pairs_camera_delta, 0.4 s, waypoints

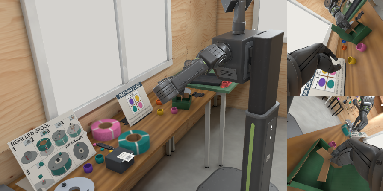R 271 -21 2022, -15 92 36, -38 28 -88, 0, tips 13 33 104, 19 43 106, 6 43 104, -9 36 47, -18 35 43. L 132 17 1791, -23 74 63, -6 63 -77, 7, tips 13 -25 104, 13 -53 105, 5 -37 63, -8 -34 56, -18 -33 50. Base. Camera 871, -7 -92 -38

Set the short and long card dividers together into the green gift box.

R: position x=+0 y=+36 z=+16 rotation rx=+1.0 ry=+0.9 rz=+0.0 thumb thumb_x=+4 thumb_y=+22 thumb_z=-10 index index_x=-2 index_y=-11 index_z=-5 middle middle_x=-2 middle_y=-10 middle_z=-6 ring ring_x=+0 ring_y=+0 ring_z=+0 little little_x=+1 little_y=-1 little_z=+1 | L: position x=+0 y=+0 z=+0 rotation rx=-0.1 ry=+0.0 rz=-0.1 thumb thumb_x=+0 thumb_y=+0 thumb_z=+0 index index_x=+0 index_y=+0 index_z=+0 middle middle_x=+0 middle_y=+0 middle_z=+0 ring ring_x=+0 ring_y=+0 ring_z=+0 little little_x=+0 little_y=+0 little_z=+0 | base forward=+0 left=+0 turn_left=+0.0
